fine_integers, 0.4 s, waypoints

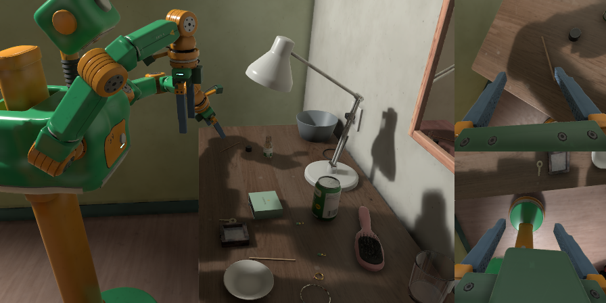R 329 -7 284, 0 0 -100, 0 -100 0, 80. L 336 377 83, 26 49 -83, 67 -71 -21, 80. Camera 528 -796 640, -11 87 -48, 99 12 0
32942,-740,28410,31398,-8,-20,8000,33580,37699,8293,-25168,-9171,-6123,8000

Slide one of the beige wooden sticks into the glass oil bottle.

32913,-739,28395,31409,-9,-10,8000,35837,35352,8089,-24529,-11844,-8337,8000
